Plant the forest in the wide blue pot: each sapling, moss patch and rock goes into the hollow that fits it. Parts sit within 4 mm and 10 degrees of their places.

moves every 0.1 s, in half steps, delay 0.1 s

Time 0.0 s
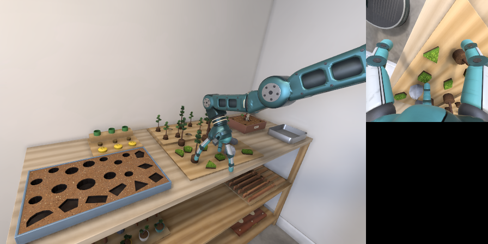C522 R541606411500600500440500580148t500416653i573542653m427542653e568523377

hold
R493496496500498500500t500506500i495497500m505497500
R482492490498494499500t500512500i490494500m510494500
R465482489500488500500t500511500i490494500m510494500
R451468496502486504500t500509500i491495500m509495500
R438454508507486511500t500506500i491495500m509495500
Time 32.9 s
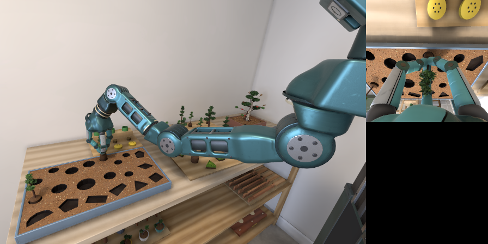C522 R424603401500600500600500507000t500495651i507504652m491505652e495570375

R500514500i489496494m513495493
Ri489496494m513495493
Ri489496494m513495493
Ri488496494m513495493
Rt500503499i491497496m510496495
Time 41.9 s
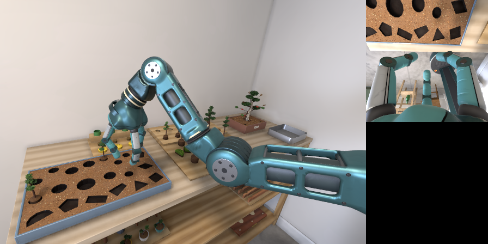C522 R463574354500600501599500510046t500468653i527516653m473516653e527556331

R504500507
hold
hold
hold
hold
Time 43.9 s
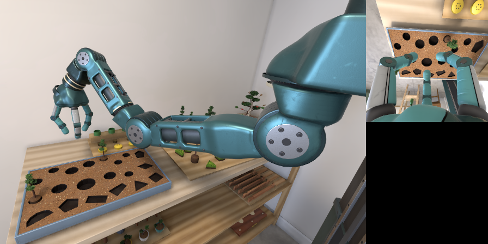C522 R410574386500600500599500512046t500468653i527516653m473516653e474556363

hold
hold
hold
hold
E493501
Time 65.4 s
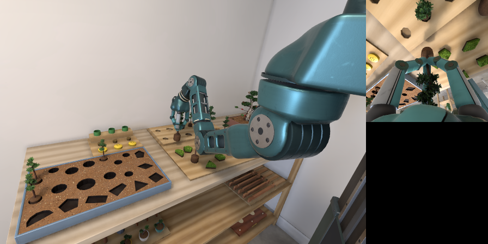C522 R496591449498600499582501443002t500491652i508504652m490506652e526578393

R412488424498470506500
R414490422498470506500
R414492422497470507500
R412494421497470507500
R412496421498470506500
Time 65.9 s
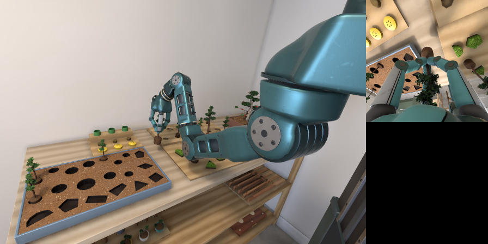C522 R474588430493600497594505466002t500491652i508504652m490506652e514581387

R414496418499468504500
R419498419497468503500
R421500416497468503500
R423502414497468500500
R422502412500466497500
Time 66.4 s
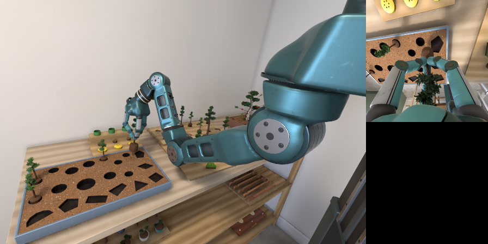C522 R452587410491599493599508493002t500491652i508504652m490506652e502581378

R420502415501466496500
R416500419504464495500
R417502438505464497500
R421502462508466496500
R426508489508470496500
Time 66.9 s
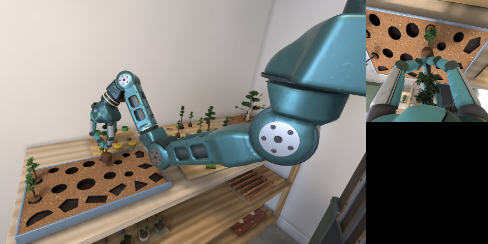C522 R431588389497600494597504524002t500491652i508504652m490505652e488576368

R431512509508474499500
R448516520507480501500
R465514521506486502500
R483508515
R495502506502498501500
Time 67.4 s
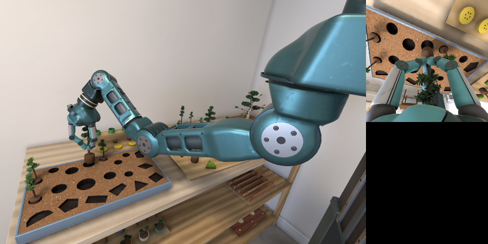C522 R416591391500600500590500544002t500491652i508504652m490505652e480565367

hold
hold
R499510502
R495522503
R495532503
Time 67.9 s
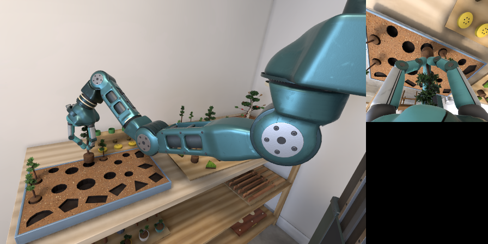C522 R415592391500600501590500545002t500491652i508504652m490505652e480565367

R497532500
R500530500
R500524500
R502514501
hold
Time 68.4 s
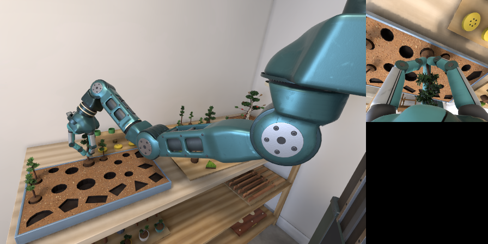C522 R414600392500600500590500545002t500491652i508504652m490505652e481568366

R500500500
hold
Rt500506497i492496496m508495496
R500500500t500502499i497499499m503498499
Rt500499500i501500500m499500500
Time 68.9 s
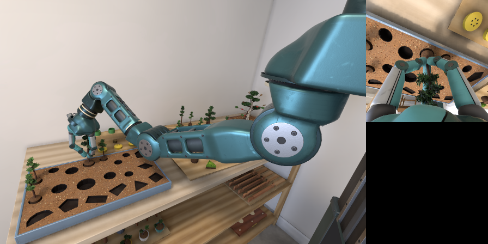C522 R414601392500600500590500545002t500491652i508504652m490506652e481568366

Rt500499500m499501500
R500502500t500498500i502501500m498501500
Rt500498500
Rt500493500i506503500m495503500
Rt500488500i510506500m490506500
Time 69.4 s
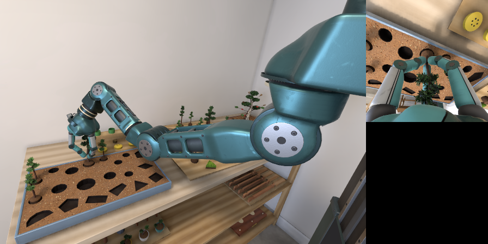C522 R414601392500600500590500545008t500488652i510506653m488507652e481568366

Rt500484500i514508500m486508500
R500498500t500483500i516509500m484509500
R500496500t500486500i514508500m487507500
R500492500m493504500
R500488500
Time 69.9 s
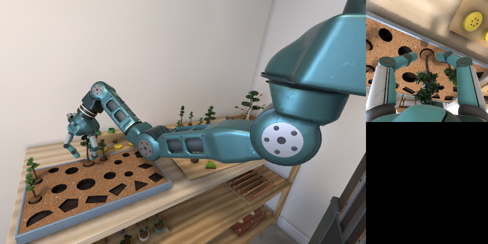C522 R414600392500600500590500544051t500466652i529516652m470517652e481568366

R500484500
R500480500
R500470500
R500456500
R500436500
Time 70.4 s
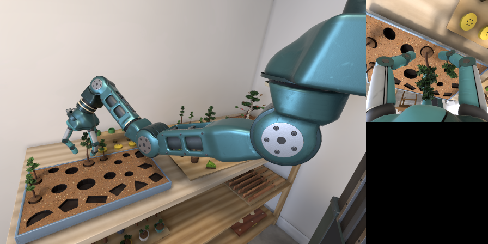C522 R414595392500600501590500545055t500464652i532518652m469518652e480566367

R501418498
R500404500t500505500i496498500m504498500
R500406500
R505420507498502499500t500502500i498499500m502499500
R516440518498506499500t500505499i493496498m507496498
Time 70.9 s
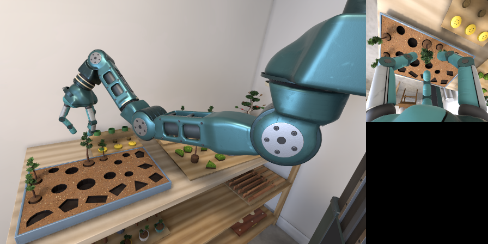C522 R414573392500600500590500545048t500468652i529517652m472516652e477554369

R529464534498512499500t500501500i498499500m502499500
R545486549500516500500t500505499i495497499m505497499
R560500566500522500500t500498500i502501501m498501501
R571508578498526499500
R577510583498528499500
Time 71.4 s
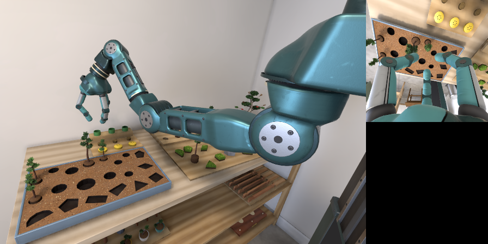C522 R425567403500600500595500532042t500470652i525515652m475514652e481551376

R579512584501528498500
R580514582501530498500
R580516582500530500500
R581518581498530499500
R581518581500528497500
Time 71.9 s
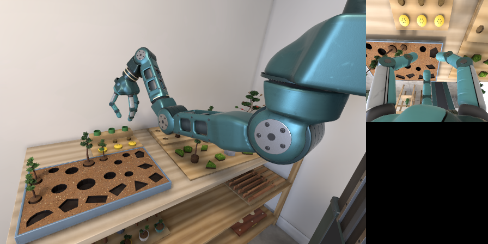C522 R446571424500600499600500506046t500468652i527516652m473515652e493556387

R581516581501528498500
R582516579501528498500
R582516579500528500500
R582516579502528501500
R585518579503530500500
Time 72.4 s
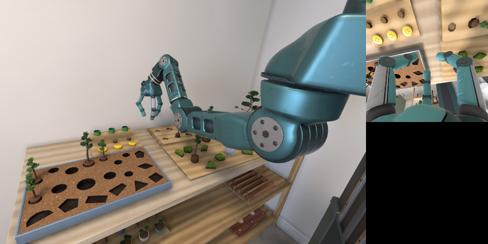C522 R467575445501600498598499481046t500468652i527516652m473515652e507558396

R584518578501530498500
R584518578501528498500
R582520579503528500500
R577524573503528500500
R567524564502524501500
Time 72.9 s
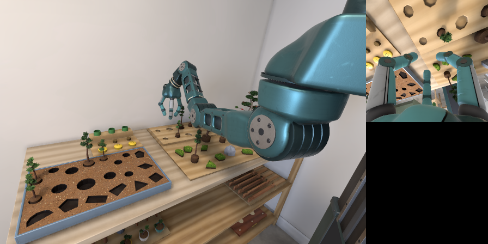C522 R489580465501600499590499457046t500468652i527516652m473515652e520556402

R552522550502518501500
R536516535503514500500
R522512520503508500500
hold
hold
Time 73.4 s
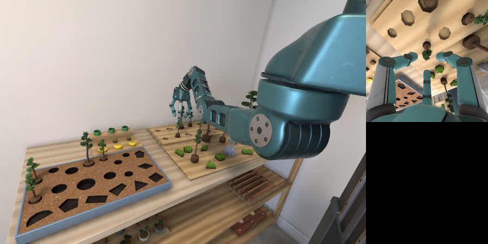C522 R499585474500600500584500445046t500468652i527516652m473515652e528552405

hold
hold
R498514499
R498530499
R498550499
R498562499t500502500i498499500m502499500
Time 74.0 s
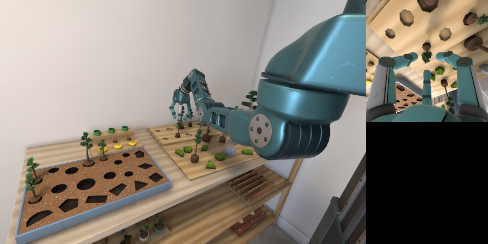C522 R499589474500600500584500445046t500468652i527516652m473515652e528554405

R498572499t500507500i493496500m507496500
R500570500t500511500i490494500m510494500
R500556500t500511500i490494500m510494500
R500540500t500508501m504498500
R500520500t500503499i495497498m505497498
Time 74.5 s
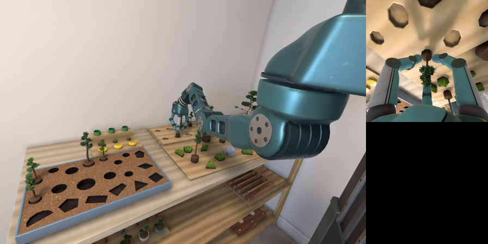C522 R499605474500600500584500445024t500480652i518510653m483510653e528563402

Rt500501500i498499500m502499500
Rt500501500i499499500m501499500
Rt500504499i496498498m504498498
Rt500501500i499499500m501499500
R500500500t500504501i497498501m503498501
Rt500503501
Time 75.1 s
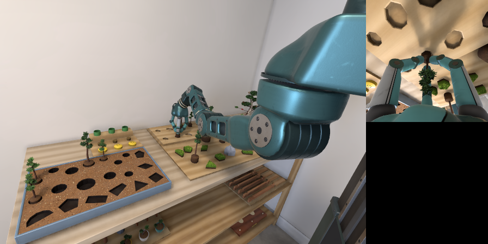C522 R499607474500600500584500445014t500484652i513507651m487508651e528564402

Rt500504500i497498500m503498500
Rt500506500i495497500m505497500
Ri495497500m505497500
Rt500505500
R500500500500502500500t500506500i495497500m505497500
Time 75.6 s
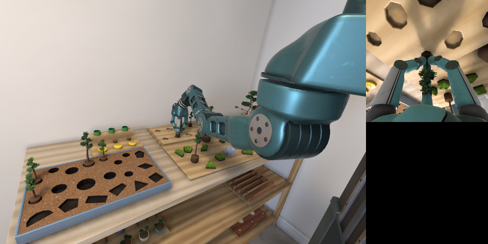C522 R499607474500600500584500445004t500490653i509505653m491505653e528564402

Rt500504498i495497497m505497497
Rt500506496i491495494m509495494
Rt500509494i488493491m512493491
hold
Rt500508495i489494493
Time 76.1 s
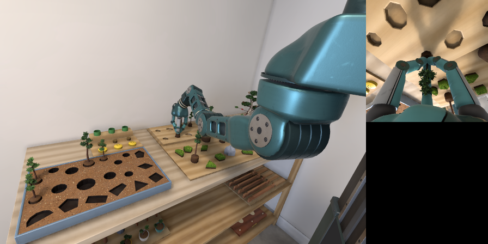C522 R499607474500600500583500445000t500492652i507504653m492504653e528564402

Rm511494493
hold
hold
R500484500
R498468499
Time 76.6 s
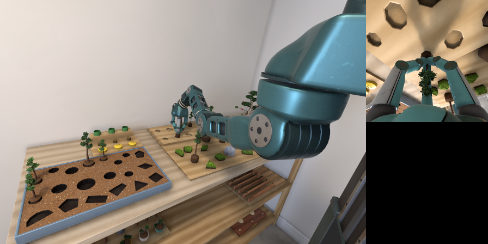C522 R499607474500600500583500445000t500492652i507504652m493504652e528564402

R493450497500498500500
R485446490
R465452480500494500500
R444464468498492499500
R422478453498490499500
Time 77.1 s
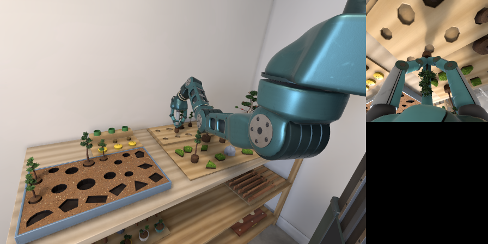C522 R496596472500600500584500446000t500492652i507504652m493504652e526560402

R409482444498488499500
R401488438498488499500
R401486438498488499500
R402488439497488500500
R403488439499486502500
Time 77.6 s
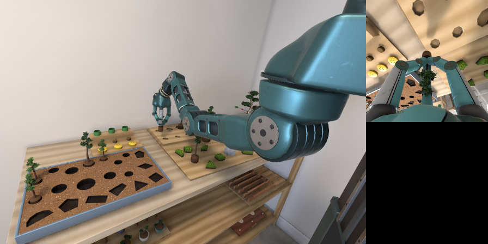C522 R473591459501600499589498455000t500492652i507504652m493504652e513562397

R404490438500486500500
R402492436500488500500
R403492435500488500500
R403492435500488500500
R405494433502488501500
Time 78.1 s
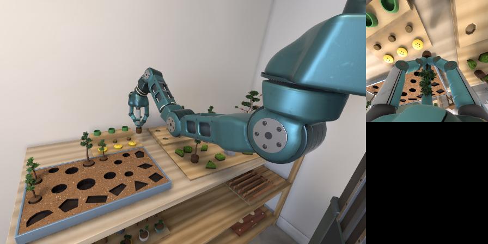C522 R448589443502600499594498466000t500492652i507504652m493504652e499560390

R405492433500488503500
R405492433500486503500
R405492433502488501500
R407494430503488503500
R410494427503488503500
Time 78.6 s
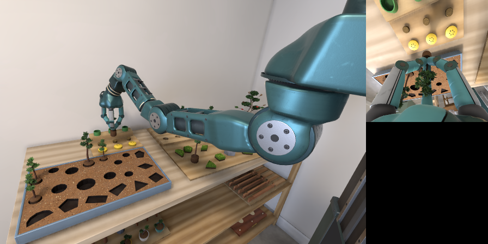C522 R423587427501600500597499476000t500492652i507504652m493504652e485553381

R415498421505486504500
R421502416505486504500
R430510408503484505500
R437516406505482504500
R450526400505482504500
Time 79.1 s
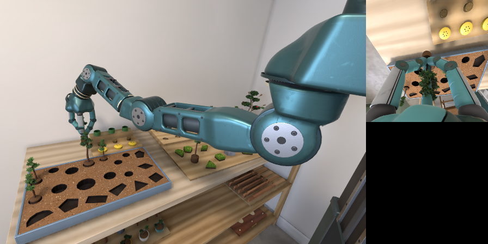C522 R402587406498600503599502488000t500492652i507504652m493504652e475547369

R461532399504482501500
R473534406503482503500
R480530420503484503500
R488524442503490503500
R493514458502492501500
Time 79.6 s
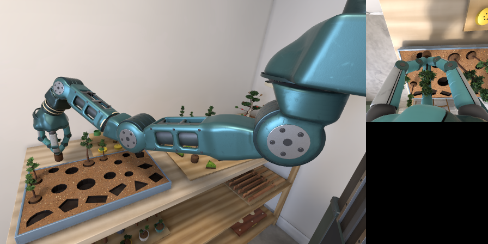C522 R392595383496600507600504504000t500492652i507504652m493504652e471557355

R498508480
hold
hold
hold
R500498500
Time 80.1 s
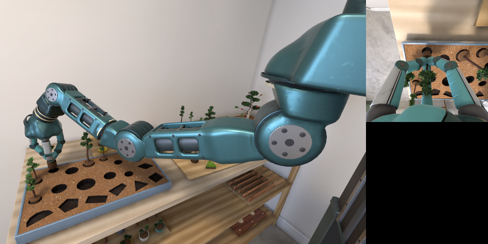C522 R391597377495600507600505507000t500492652i507504652m493504652e471560352

hold
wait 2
R500510503
R499520504
R499530504
R500534503t500507497
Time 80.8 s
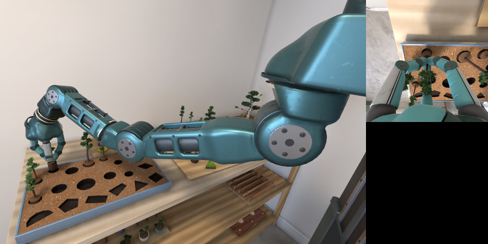C522 R391600378495600507600504507000t500492652i507504652m493504652e471561352

R499532502
R500524500
R500514500
hold
hold
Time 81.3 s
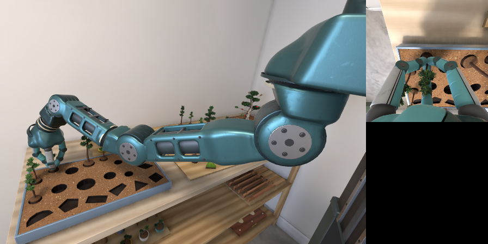C522 R391606378495600507600504507000t500492652i507504652m493504652e472563352

hold
R500500500t500504498i494497497m505497497
Rt500499500i499500500m501500500
R500502500i501500500m499500500
Rt500498500i501501500m499501500
Rt500498499i502501499m498501499
Rt500497500i502501500m498501500
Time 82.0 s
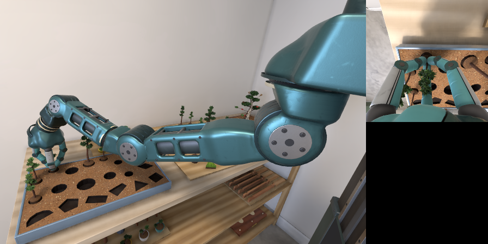C522 R391606378495600507600505507004t500490653i509505653m491505653e472563352

Rt500492500i508504500m493504500
Rt500487500i512507500m488507500
Rt500484500i515509500m485509500
R500498500t500487500i513507500m487507500
R500494500t500492500
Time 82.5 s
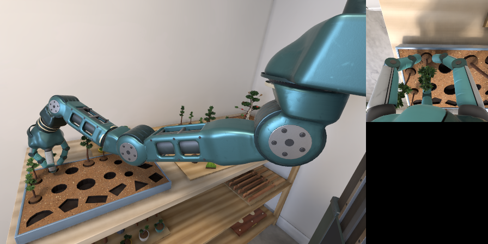C522 R391606378495600507600504507033t500474652i521512652m479512652e472563352

R500488500
R500480500
R500470500
R500458500
R500446500
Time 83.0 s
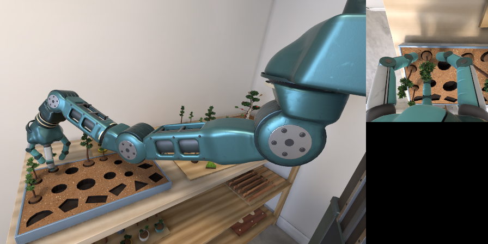C522 R391601378495600507600505507046t500469652i527516652m473516652e471562352

R500430500
R500416500t500497500i503502500m497502500
R506414505t500495500i504502500m496503500
R514424511498502499500i504502500
R531440528498506499500
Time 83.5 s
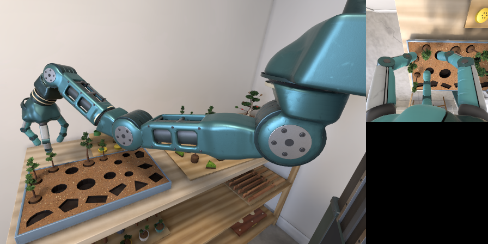C522 R391583378495600507600505507052t500465652i530517653m470517652e469553354

R549450545497508497500
R568462562496512499500
R580468570496512499500
R586476572496514499500
R586478572496512499500
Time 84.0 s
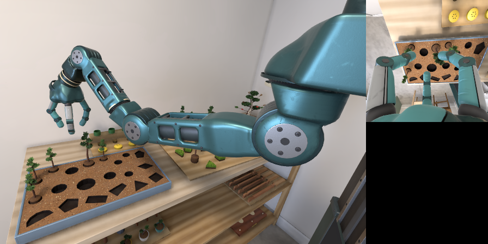C522 R407571392496600505600504498055t500464652i531518653m469518652e473554362

R587482573496512499500
R587484573497514500500
R587484573497514500500
R587486573499514502500
R589488574499512502500
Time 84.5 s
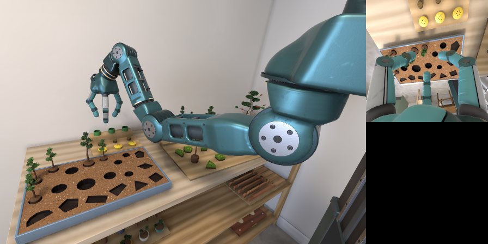C522 R429567410495600502599505487055t500464652i531518653m469518652e483558375

R587490573497512500500
R587490573497514500500
R587492573499514502500
R589492572499514502500
R592490571500512500500
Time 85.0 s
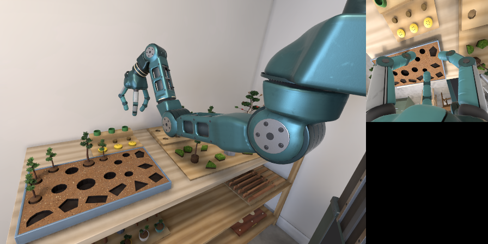C522 R452564428493600502597507475055t500464652i531518653m469518652e496559388

R591490568500512500500
R591490568499512502500
R592490567499514502500
R595488564500514500500
R598488561501512498500
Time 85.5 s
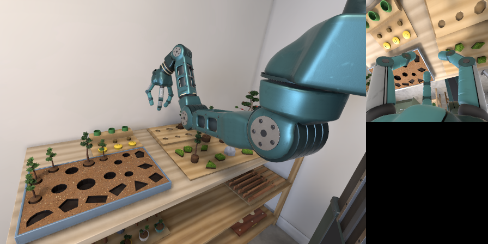C522 R476562446492600502593508464055t500464652i531518653m469518652e512557399

R598488556501512498500
R598490554501512498500
R599490552500512497500
R602488552500512497500
R602488549501512498500
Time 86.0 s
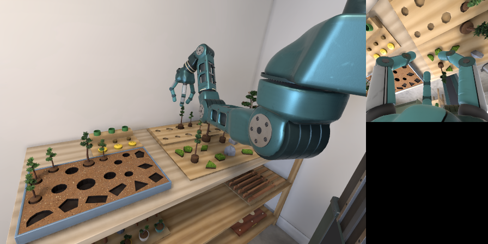C522 R502559459494600502589506454055t500464652i531518653m469518652e528552405

R602490549501512498500
R603492547501512498500
R606496544501512498500
R607504540501512498500
R606516534500512497500
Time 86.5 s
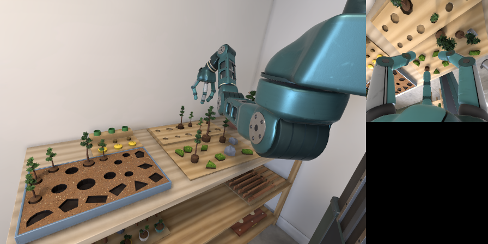C522 R528557471495600503583506445055t500464652i531518653m469518652e545544409

R605524529500512497500
R605538520498512496500
R600546514498510496500
R585550507498508496500
R570548500498506496500
